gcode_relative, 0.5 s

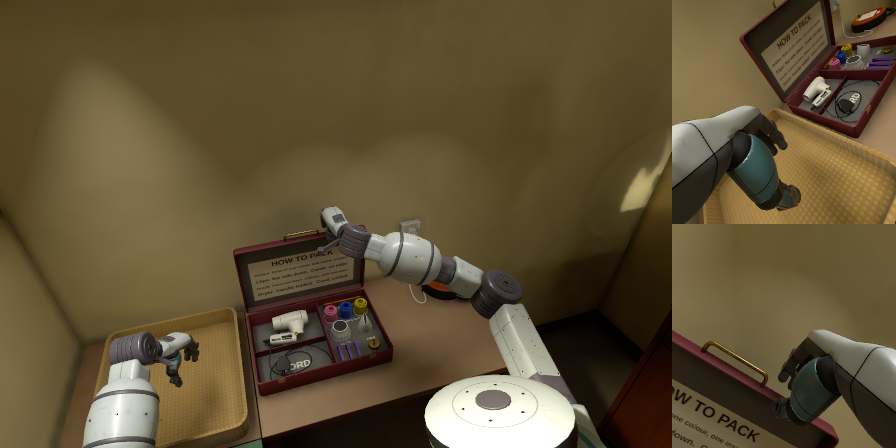R 983 93 423, 60 1 -80, 80 2 60, 25, tips 21 33 153, 29 81 154, 6 76 152. L 701 613 225, 0 1 -100, -91 42 0, 66, tips 22 -15 154, 30 -101 155, 5 -101 154. Base. Camera -149 355 1249, 80 -20 -57, -27 -96 -3

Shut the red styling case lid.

T1 G91 G1 X2.7 Y75.5 Z39.3 A-0.2 B16.3 C-0.5 S29.2
T1 M100 (middle) -0.1 4.6 0.8
